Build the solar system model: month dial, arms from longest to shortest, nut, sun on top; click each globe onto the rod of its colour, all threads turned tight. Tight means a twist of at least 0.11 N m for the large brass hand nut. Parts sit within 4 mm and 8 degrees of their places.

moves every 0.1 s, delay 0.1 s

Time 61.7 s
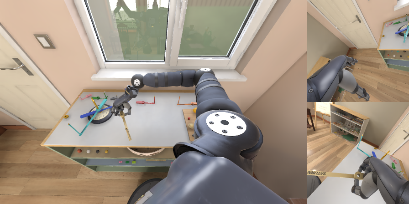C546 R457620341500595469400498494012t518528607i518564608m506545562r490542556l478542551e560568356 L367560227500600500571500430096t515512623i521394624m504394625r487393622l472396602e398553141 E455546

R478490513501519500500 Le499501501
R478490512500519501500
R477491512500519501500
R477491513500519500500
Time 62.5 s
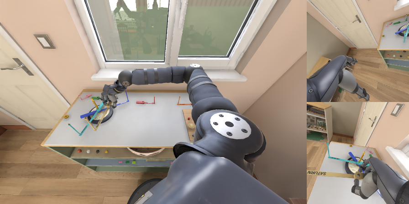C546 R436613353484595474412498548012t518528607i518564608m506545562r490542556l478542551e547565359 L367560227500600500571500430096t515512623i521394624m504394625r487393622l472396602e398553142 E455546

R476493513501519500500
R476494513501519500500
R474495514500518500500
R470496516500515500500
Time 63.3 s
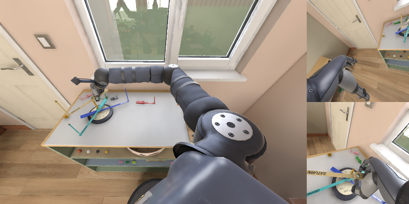C546 R414609365474595483441499581011t518528607i518564608m506545562r490542556l478542551e523565358 L367560227500600500571500430096t515512623i521394624m504394625r487393622l472396602e398553142 E455546

R500499501501501501500
hold
hold
hold
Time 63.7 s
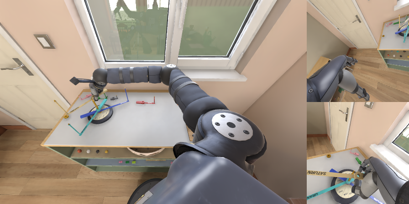C546 R412610366473595484442498581011t518528607i518564608m506545562r490542556l478542551e521565357 L367560227500600500571500430096t515512623i521394624m504394625r487393622l472396602e398553142 E455546

R499500500
R497500500500499500500
R495500500
R494499501500499500500
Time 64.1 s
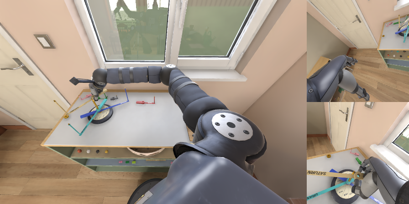C546 R412610366474595484441498581011t518528607i518564608m506545562r490542556l478542551e520565357 L367560227500600500571500430096t515512623i521394624m504394625r487393622l472396602e398553142 E455546

R495499502500499500500
R495499501500499500500
R495499501500499500500
R494499501500499500500
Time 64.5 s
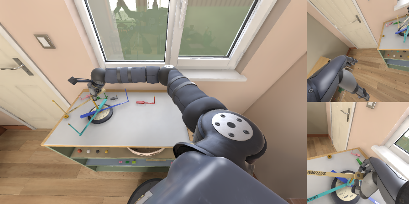C546 R410610367474595483440498580011t518528607i518564608m506545562r490542556l478542551e518565357 L367560227500600500571500430096t515512623i521394624m504394625r487393622l472396602e398553142 E455546

R494500501500498500500
R495500501t499509496r499501500
R497502501
R498504500
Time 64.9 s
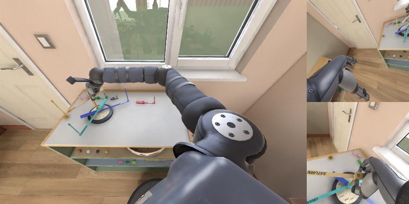C546 R407610367475595483438498579011t518528607i518564608m506545562r490543556l478542551e516565356 L367560227500600500571500430096t515512623i521394624m504394625r487393622l472396602e398553142 E455546

R499505500
R500505500
R500505500
R501505500
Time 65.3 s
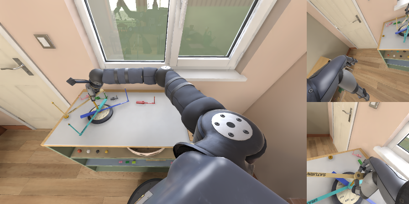C546 R406612367475595483438498579011t517528607i518564608m506545562r489543556l478542551e515566356 L367560227500600500571500430096t515512623i521394624m504394625r487393622l472396602e398553142 E455546

R501505500
R500505500
R500506500
R500506500
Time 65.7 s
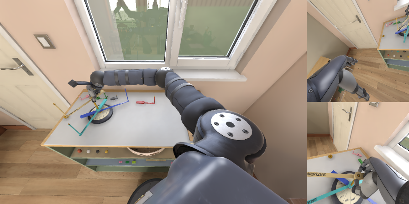C546 R406615367474595483438498579011t517528607i518564608m506545562r489543556l478542551e515568355 L367560227500600500571500430096t515512623i521394624m504394625r487393622l472396602e398553142 E455546

R500505500
R500505500
R501505500
R501505500
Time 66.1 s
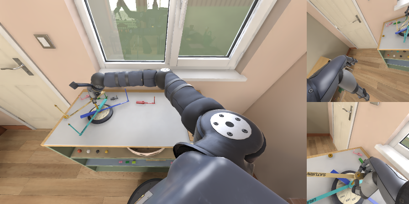C546 R406617367475595483438498579011t517528607i518564608m506545562r489543556l478542551e515569355 L367560227500600500571500430096t515512623i521394624m504394625r487393622l472396602e398553142 E455546

R500504500
hold
hold
hold
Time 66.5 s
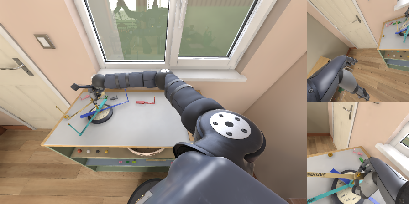C546 R406619367474595483438498579011t517528607i518564608m506545562r489543556l478542551e515570355 L367560227500600500571500430096t515512623i521394624m504394625r487393622l472396602e398553142 E455546

R500508500
R500518500
R500528500
R500531500e498511497
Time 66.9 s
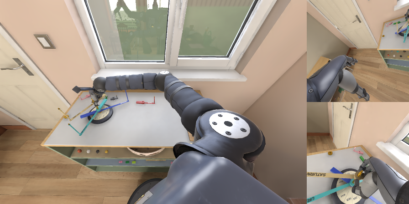C546 R406624367475595483438498579011t517528607i518564608m506545562r489543556l478542551e515572355 L367560227500600500571500430096t515512623i521394624m504394625r487393622l472396602e398553142 E455546

R500528500 Le500500500
R500522500
R500516499
R500510500t500506497i502491496
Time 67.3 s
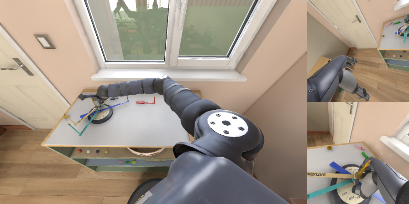C546 R407636367475595483438498579011t517528607i518564608m506545562r489543556l478542551e514577353 L367560227500600500571500430096t515512623i521394624m504394625r487393622l472396602e398553142 E455546

R500504500t500502499i501497499
R500502499t500499500i500501500
Rt500497500i499502500
Rt500496501i499503500
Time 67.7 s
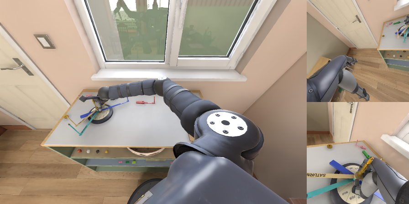C546 R406637367474595483438498579013t517528607i518565608m506545562r489543556l478542551e514578353 L367560227500600500571500430096t515512623i521394624m504394625r487393622l472396602e398553142 E455546

Rt499495501i499504500
Rt499495500i499507500m500499505r500498503l501498502
Rt500497499m500499506r500499503l500499503
Ri500503500m500501507r500498507l501498505
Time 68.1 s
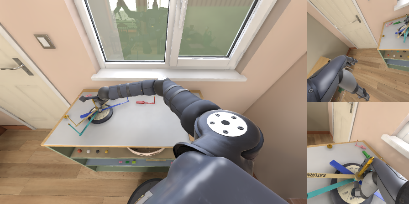C546 R406637367474595483438498579021t516522607i517571608m507544565r490542558l478541552e514578353 L367560227500600500571500430096t515512623i521394624m504394625r487393622l472396602e398553142 E455546

Ri500500499m500500506r500500504l500499503
Rm500500505r500500503l501498503
Rm500499504r500500502l501499503
hold
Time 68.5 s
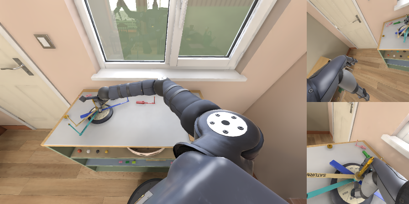C546 R406637367474595483438498579022t517521607i517572607m506544574r490541563l479539558e514578353 L367560227500600500571500430096t515512623i521394624m504394625r487393622l472396602e398553142 E455546

Rr500500502
Rr500500502l500500501
R501498501
R504490503r500499501
R510482506
R522476513
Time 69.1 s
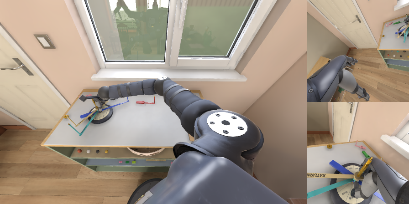C546 R407635367475595483438498579022t517521607i517572607m506543574r490541566l478538559e515577353 L367560227500600500571500430096t515512623i521394624m504394625r487393622l472396602e398553142 E455546

R534473519
R544472518e543483511
R548473513e549483508
R549474509499501500500e549484505 Le501499499
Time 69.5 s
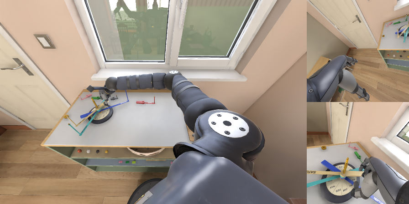C546 R423623375474595483439497579022t517521607i517572607m506543574r490540566l478538559e534570358 L367560227500600500571500430096t515512623i521394624m504394625r487393622l472396602e398554142 E455546

R549474507499502501500e550485501
R550474505499502501500
R550475505499502501500
R551478505499502501500
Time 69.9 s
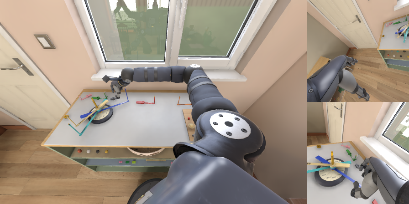C546 R444612378472595483441497581022t517521607i517572607m506543574r490540566l478538559e556564358 L367560227500600500571500430096t515512623i521394624m504394625r487393622l472396602e398554142 E455546

R552480505498502501500
R553483505
R554486505499501501500
R555489506499502501500
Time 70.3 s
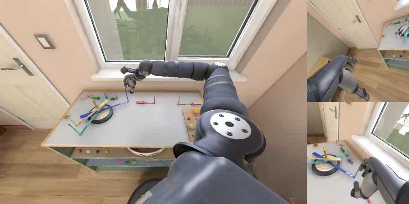C546 R464604380470594482443497582022t517521607i517572607m506543574r490540566l478538559e572560352 L367560227500600500571500430096t515512623i521394624m504394625r487393622l472396602e398554142 E455546

R555491506499502501500
R556495505499502501500
R556497505498502501500
R555499506498502501500
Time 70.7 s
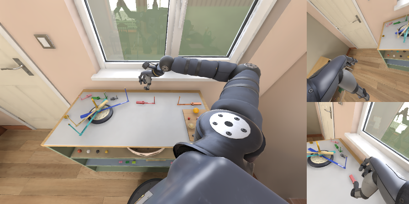C546 R488601382468593483446497584022t517521607i517572607m506543574r490540566l478538559e592556340 L367560227500600500571500430096t515512623i521394624m504394625r487393622l472396602e398554142 E455546

R555502506499502501500e532493465
R556506506499502501500e527496465
R556508506499502501500
R555512505499502501500
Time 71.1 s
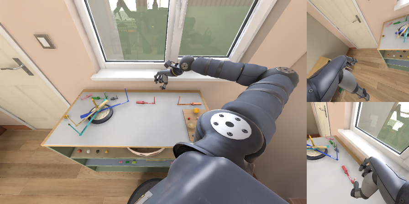C546 R515601385465592482449498586022t517521607i517572607m506543574r490540566l478538559e608551321 L367560227500600500571500430096t515512623i521394624m504394625r487393622l472396602e398553142 E455546

R553516505499502501500
R552520505499502501500
R551524505499502501500
R549527505500502501500e509512483
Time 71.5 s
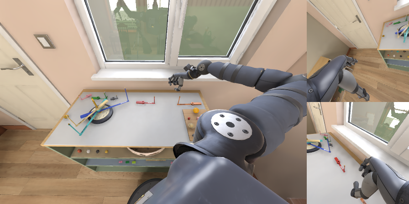C546 R536608387463591482452498587022t517521607i517572607m506543574r490540566l478538559e613551313 L367560227500600500571500430096t515512623i521394624m504394625r487393622l472396602e398553142 E455546

R547529505500502501500e506516486
R546532505499502501500
R544535505499502500500
R543537504500502500500
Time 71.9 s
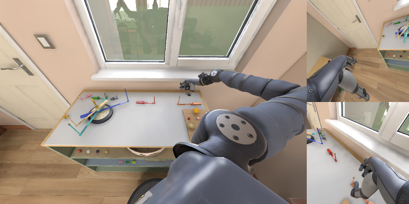C546 R559622390460590482455498589022t517521607i517572607m506543574r490540566l478538559e616559306 L367560227500600500571500430096t515512623i521394624m504394625r487393622l472396602e398553142 E455546

R541537504
R536538503
R528537503500500500500
R517530502
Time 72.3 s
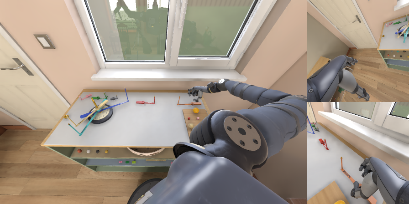C546 R574637391460590483456498590022t517521607i517572607m506543574r490540566l478538559e615566306 L367560227500600500571500430096t515512623i521394624m504394625r487393622l472396602e398553142 E455546

R508520501
R503510500
hold
hold
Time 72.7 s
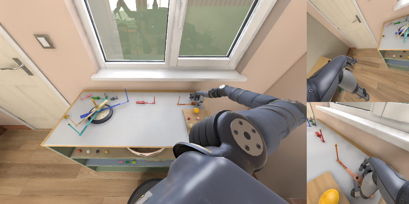C546 R578646392459590482456498590022t517521607i517572607m506543574r490540566l478538559e613571308 L367560227500600500571500430096t515512623i521394624m504394625r487393622l472396602e398553141 E455546

hold
R499505501
R498511501
R499512501
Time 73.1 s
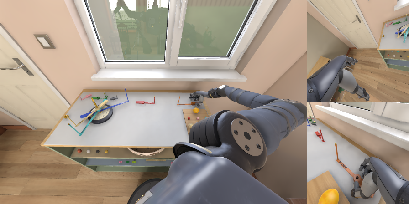C546 R578647392460590483456498590022t517521607i517572607m506543574r490540566l478538559e613571308 L367560227500600500571500430096t515512623i521394624m504394625r487393622l472396602e398553142 E455546

R500511500
R500507500
hold
hold
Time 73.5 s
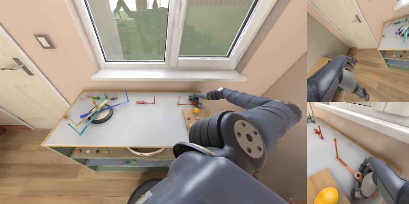C546 R578651392459590483456498590022t517521607i517572607m506543574r490540566l478538559e612574309 L367560227500600500571500430096t515512623i521394624m504394625r487393622l472396602e398553142 E455546

Rt500505500i500496501
hold
Ri500495500
Rt500503500i501495500
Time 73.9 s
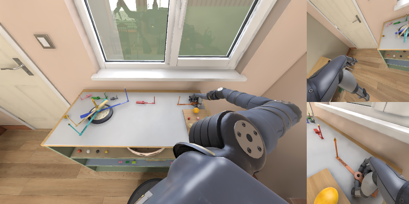C546 R578651392460590483456498590017t517525607i517569608m506543574r490540566l478538559e612574310 L367560227500600500571500430096t515512623i521394624m504394625r487393622l472396602e398553142 E455546

Ri501494500
Rt500502500
Rt500499499i500499499
Rt500502498i500497497m500500499r500500499l501501499
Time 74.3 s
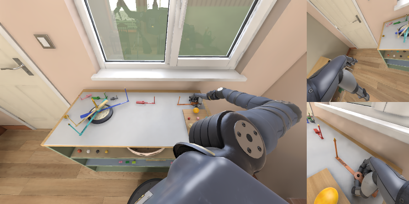C546 R578651392460590483456498590013t517526607i518564608m507543574r490540566l478538559e612574310 L367560227500600500571500430096t515512623i521394624m504394625r487393622l472396602e398553142 E455546

Rt500506497i501493496m500500497r500500497l501501498
Rt501509497i502492496l501501497
R500498500m500500497r500500497
R497490499t501508497i502490496m500500497r500500497l501500498
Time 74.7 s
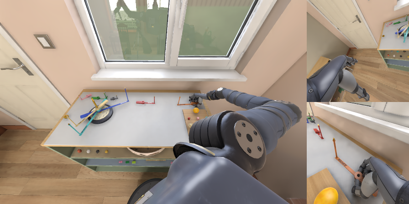C546 R578651392460590483456498590011t517528606i518564607m507544571r490540563l479540556e612574310 L367560227500600500571500430096t515512623i521394624m504394625r487393622l472396602e398553142 E455546

R492481499m500500497l500500498
R483471498500501500500m500500497r500500497l500500498
R474463496m500500497l500500498
R467460495500503500500m500500497r500501497l500501498
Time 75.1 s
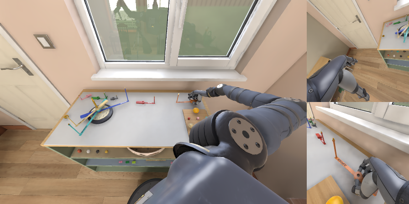C546 R573642391460590483457498590011t517528607i518564608m507544568r490540560l479540554e614569308 L367560227500600500571500430096t515512623i521394624m504394625r487393622l472396602e398553141 E455546

R464460495500505500500
R463462495500506500500m500500497r500501498l500501498
R462463495500507501500
R460464494499507501500
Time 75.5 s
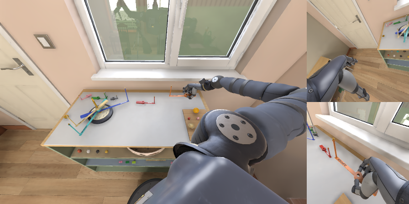C546 R557625389459590486464498593011t517528607i518564608m507544564r490541557l478541552e616556306 L367560227500600500571500430096t515512623i521394624m504394625r487393622l472396602e398553142 E455546

R459466494499508500500m500501499r500501499l500501499
R456469494500508500500
R454472494500508501500e490474513
R452476493499508501500r500502499e491492516
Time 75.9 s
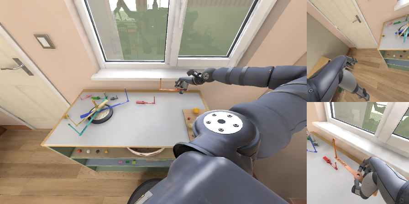C546 R539611387458590491474498597011t517528607i518564608m507545563r490542556l478542551e613541309 L367560227500600500571500430096t515512623i521394624m504394625r487393622l472396602e398553142 E455546

R451479493500508501500
R450483494500508501500
R450486494500508501500
R449489494500508501500
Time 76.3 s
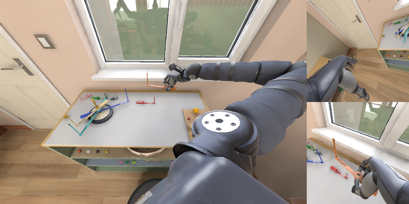C546 R515602383456590496487498599011t518528607i518564608m507545563r490543556l478542551e608544321 L367560227500600500571500430096t515512623i521394624m504394625r487393622l472396602e398554142 E455546

R448492494500508500500
R447496493500508500500
R447499493500508500500
R447500493500508500500
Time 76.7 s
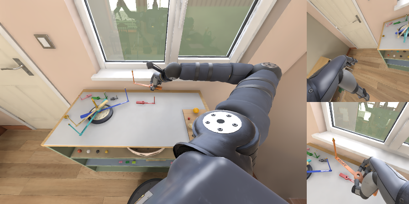C546 R495600381456590500497498600011t518528607i518564608m507545563r490543556l478542551e598552334 L367560227500600500571500430096t515512623i521394624m504394625r487393622l472396602e398554142 E455546

R447499493500508500500
R447499492500508500500
R447499492500508500500e436521528
R447499492500508500500e434516522
